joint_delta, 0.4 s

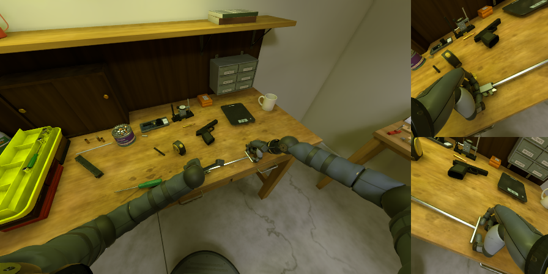R joints 55 48 -76 82 76 -35 12, 593 -202 -3, -9 24 -97, 92 39 1, 11, tips 15 28 107, 18 65 107, 7 44 74, -10 40 66, -21 39 59. L joints 23 18 -55 109 -5 -89 85, 485 45 -5, 10 -21 -97, -91 -42 0, 2, tips 16 -34 106, 18 -57 108, 7 -45 63, -10 -43 56, -22 -42 51. Torso joints 802. Head 3 46. Camera 129 4 615, 69 4 -72, 5 -100 0

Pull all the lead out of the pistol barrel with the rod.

R497487491520465496540501t508500500i500501502m500500500r500500500l500500500 L505489496490503507499498t504485492i504516490m500500500r500500500l501501501
